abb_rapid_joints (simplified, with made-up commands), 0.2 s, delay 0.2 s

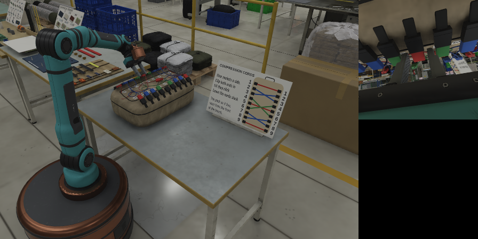R joints -46 0 113 -43 91 122, 519 256 180, 29 -69 -66, 92 39 0, 34. Camera 106 -1217 884, 34 76 -56, 91 -41 0
MoveAbsJ [-46.2,-0.5,112.5,-43.5,91.4,122.0], v10, fine, tool0;
g_MoveTo 33.9;

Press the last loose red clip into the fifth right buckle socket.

MoveAbsJ [-42.0,-4.6,107.9,-33.3,85.3,98.8], v300, fine, tool0;
